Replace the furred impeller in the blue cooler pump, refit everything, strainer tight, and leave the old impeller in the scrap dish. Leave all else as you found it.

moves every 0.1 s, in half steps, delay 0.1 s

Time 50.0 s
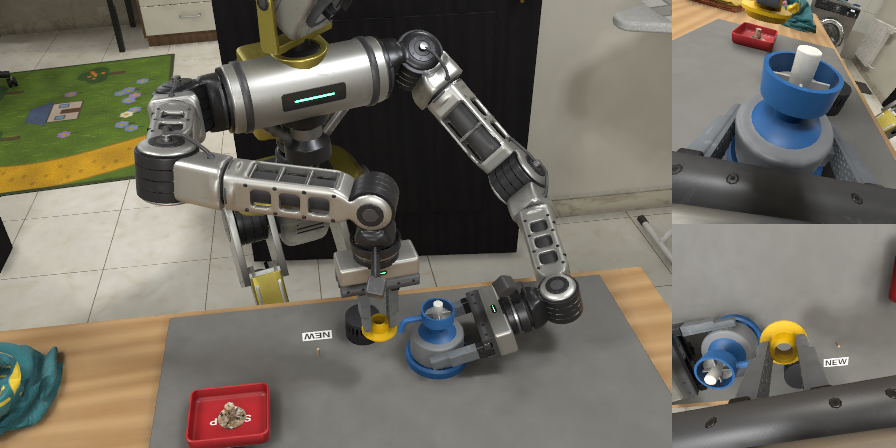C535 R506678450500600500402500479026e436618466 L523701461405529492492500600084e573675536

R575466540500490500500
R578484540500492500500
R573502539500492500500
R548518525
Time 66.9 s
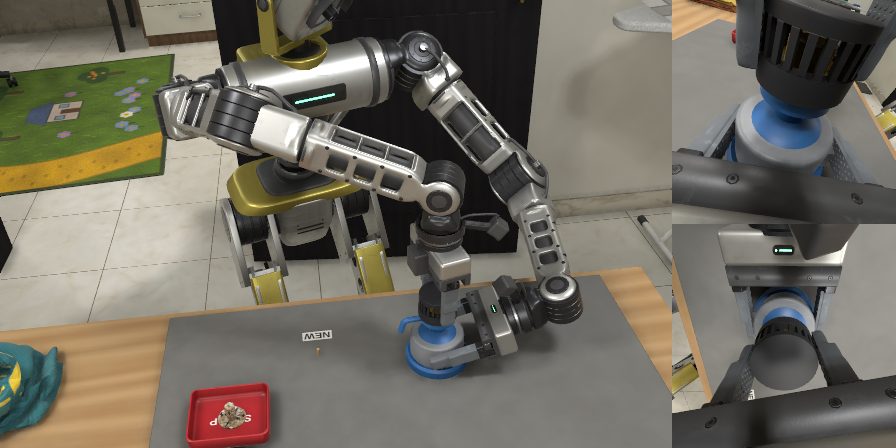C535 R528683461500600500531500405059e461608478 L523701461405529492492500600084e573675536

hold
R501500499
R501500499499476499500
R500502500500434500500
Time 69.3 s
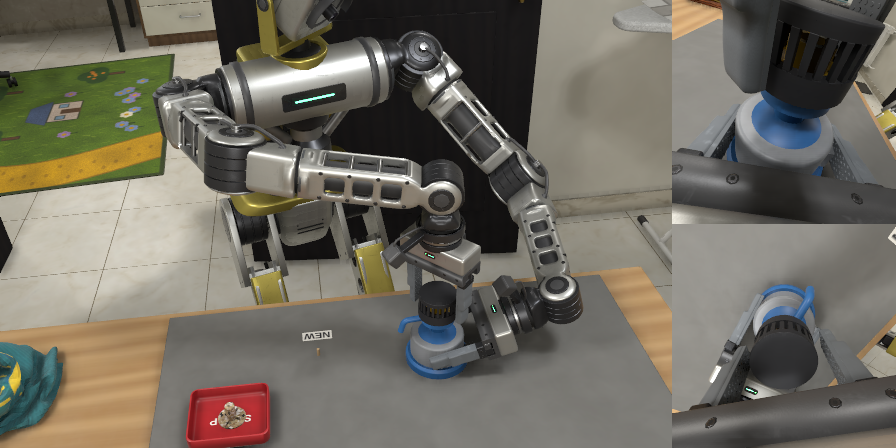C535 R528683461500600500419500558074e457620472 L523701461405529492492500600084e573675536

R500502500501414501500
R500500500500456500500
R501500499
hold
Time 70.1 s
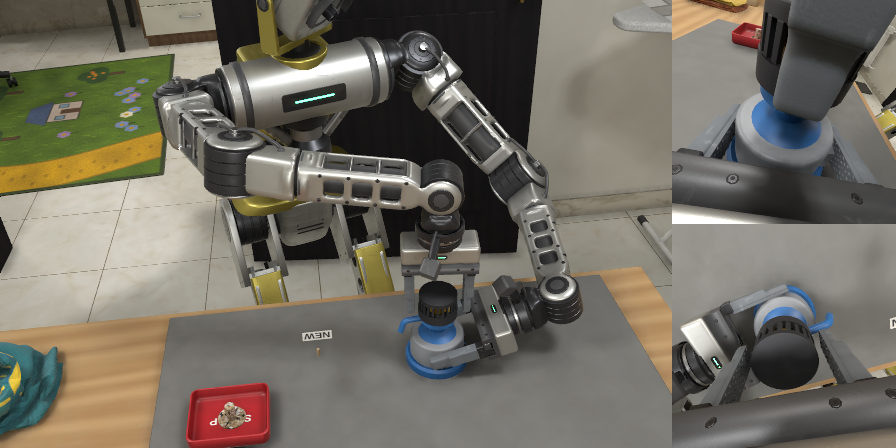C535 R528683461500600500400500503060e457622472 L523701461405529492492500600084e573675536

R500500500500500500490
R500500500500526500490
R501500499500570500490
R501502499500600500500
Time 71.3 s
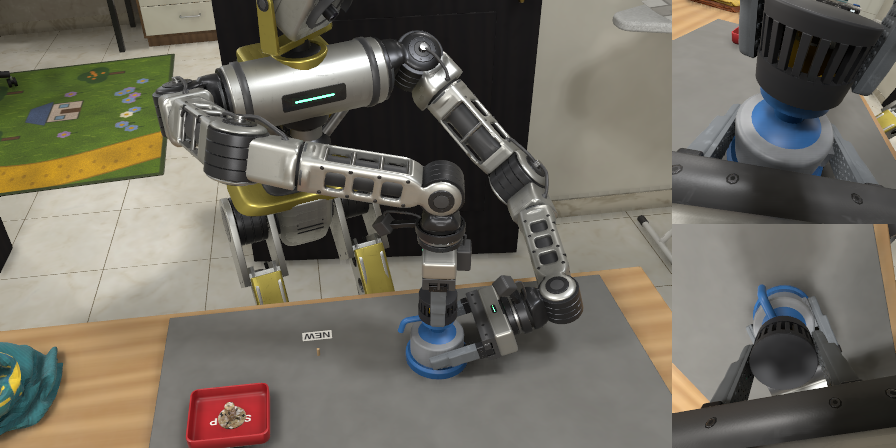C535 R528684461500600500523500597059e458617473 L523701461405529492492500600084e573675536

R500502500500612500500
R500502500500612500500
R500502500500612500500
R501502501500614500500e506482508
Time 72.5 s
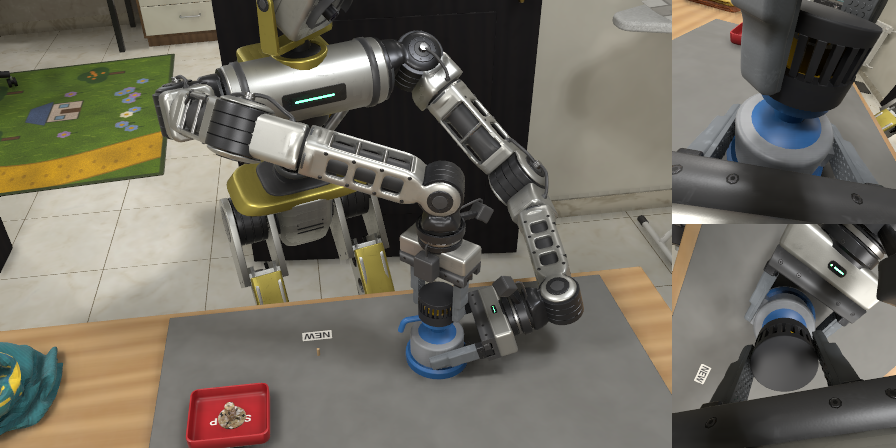C535 R528684461500600500576500435060e460610476 L523701461405529493493500600084e573675536

hold
hold
R499500499500504500540 L500504500501498499526
R499500499500504500540
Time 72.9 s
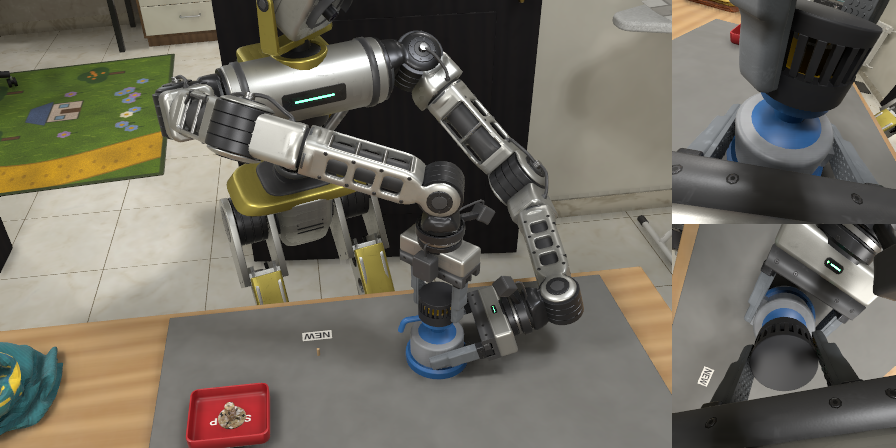C535 R528684461500600500574500433064e460610476 L523701461405529493493500600084e573675536

R500500500500502500530
L500500500500498500500
hold
hold
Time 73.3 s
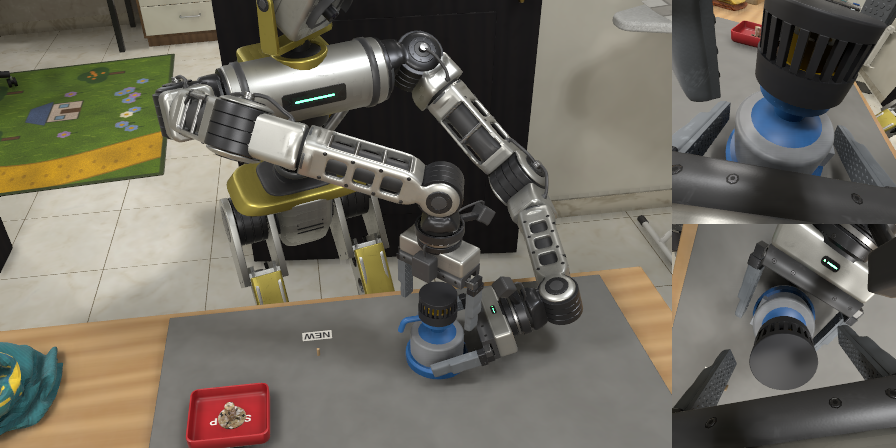C535 R528684461500600500574500432110e460610476 L523702461405530492492500600110e573675536

R500482500 L513494501
R500450500 L538488503
R496432504500494500500 L557482504
R485438513500480500500 L561480505
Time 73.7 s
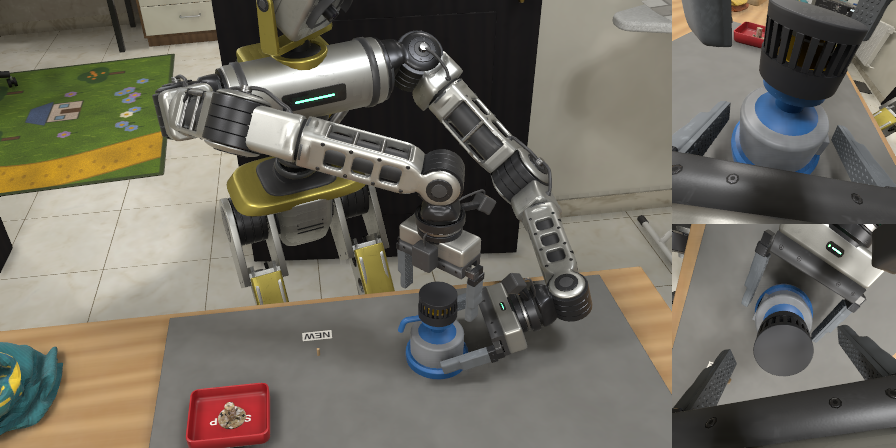C535 R528677461500600500574500432110e459608477 L528700461405530492491500600110e574674537

R467452524500470500500 L558480505
R449464537500468500500 L557476504
R435472549500468500500 L555466505
R424478558500468500500 L558452505e524466498
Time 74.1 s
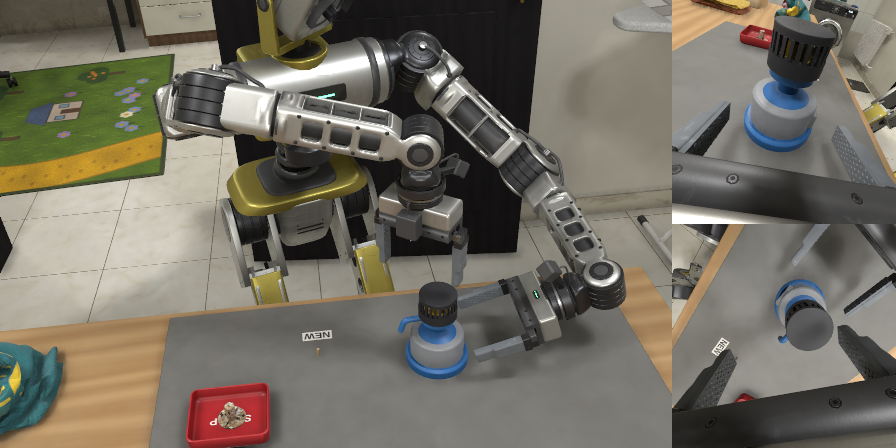C535 R520668467500600500586500449110e451600476 L541695462405529492491500600110e577670537

R423484559500468500500 L553446505e525464499
R426490556501468501500 L541446503
R434494550501468501500 L526460502
R443498543501468501500e451486503 L513480501
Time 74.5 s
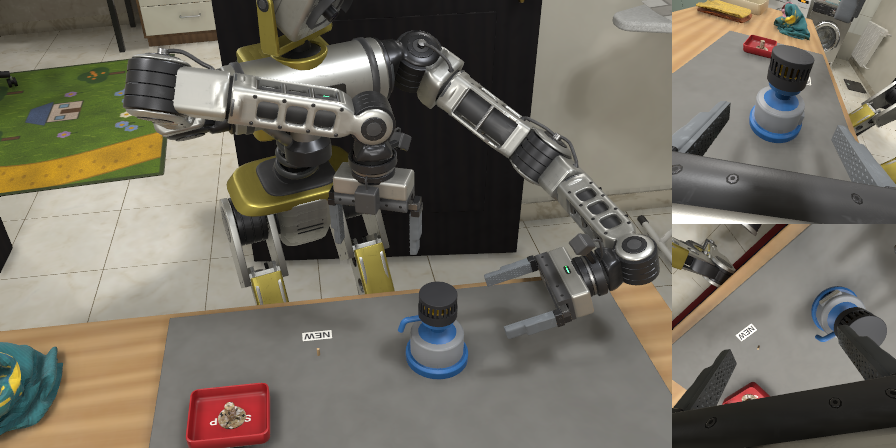C535 R504664479501600500596499471110e435593476 L551684463405530492491500600110e582664536

R460498531501474501500
R481500515 L500500500
hold
hold
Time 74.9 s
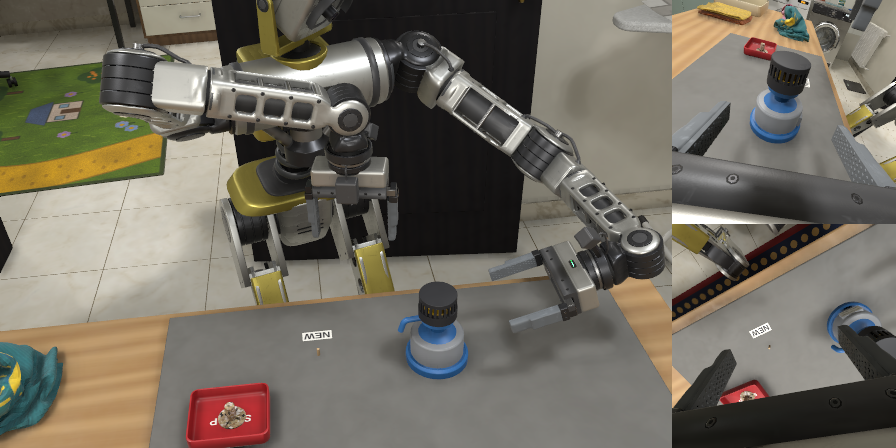C535 R497664484500600500599500485110e427591476 L552682463405529492491500600110e583662536

hold
hold
hold
hold
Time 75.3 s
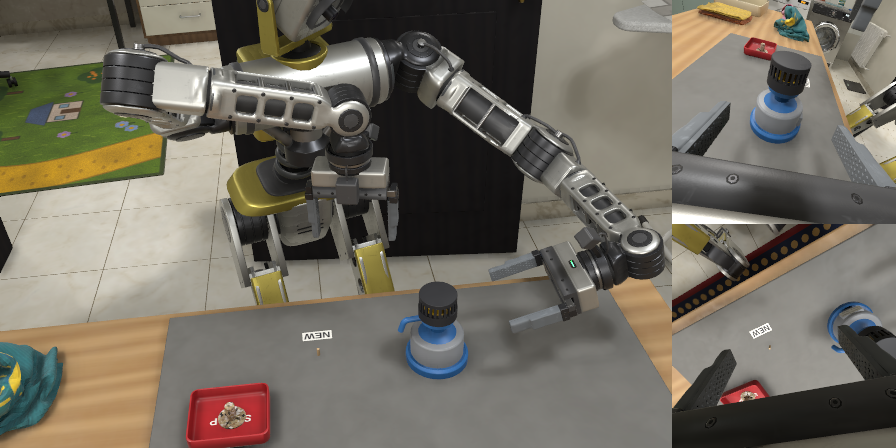C535 R497664484500600500599500485110e427591476 L552683463405529492491500600110e583662536

hold
hold
hold
hold
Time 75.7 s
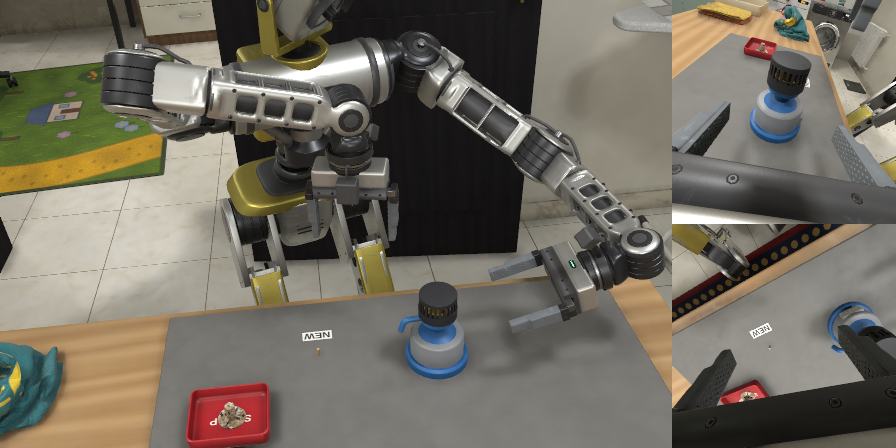C535 R497664484500600500599500485110e427591476 L552683463405529492491500600110e583662536

done
